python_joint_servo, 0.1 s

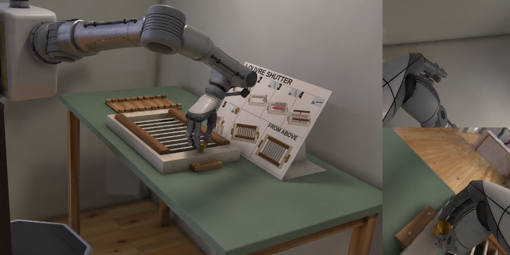R joints 73 101 -99 92 -76 100 -2, 352 -586 72, 0 0 -100, -100 -6 0, 23, tips 15 28 134, 25 67 135, 7 68 136, -11 45 62. L joints -5 31 13 127 -114 11 -89, 517 282 299, 47 -69 56, -85 -52 8, 104, tips 9 10 133, 25 -112 135, 6 -113 135, -11 -113 131. Torso joints 613. Base. Camera -582 -1493 577, 66 67 -33, 73 -68 8
right.servo_j([1.283, 1.758, -1.734, 1.613, -1.318, 1.737, -0.029])
right.gripper.move(0.023)
right.move_thumb(0.015, 0.028, 0.134)
right.move_index(0.025, 0.067, 0.135)
right.move_middle(0.007, 0.068, 0.136)
right.move_ring(-0.011, 0.045, 0.062)
left.servo_j([-0.083, 0.540, 0.227, 2.225, -1.995, 0.192, -1.555])
left.gripper.move(0.104)
left.move_thumb(0.009, 0.010, 0.133)
left.move_index(0.025, -0.112, 0.135)
left.move_middle(0.006, -0.113, 0.135)
left.move_ring(-0.011, -0.113, 0.131)
torso.move(0.613)
base.move(0.000, 0.000, 0.000)

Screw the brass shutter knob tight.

right.servo_j([1.212, 1.775, -1.736, 1.500, -1.053, 1.680, 0.251])
right.gripper.move(0.008)
right.move_thumb(0.016, 0.051, 0.127)
right.move_index(0.023, 0.058, 0.131)
right.move_middle(0.006, 0.054, 0.130)
right.move_ring(-0.011, 0.046, 0.061)
left.servo_j([-0.084, 0.542, 0.226, 2.223, -1.994, 0.189, -1.556])
base.move(0.000, 0.000, 0.001)
